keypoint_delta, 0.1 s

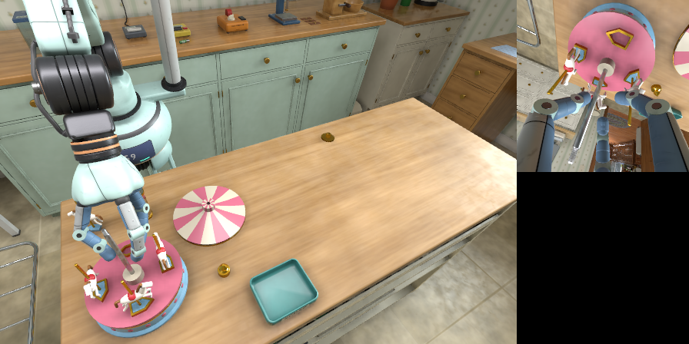R -196 403 219, 16 87 -47, 94 0 33, 40, tips 0 -28 147, 24 14 147, -24 14 147. Base. Camera 548, 2 71 70, 100 -3 0

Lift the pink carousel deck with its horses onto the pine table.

R500507500496499499504499501t500499500i500501500m500500500 B500500500
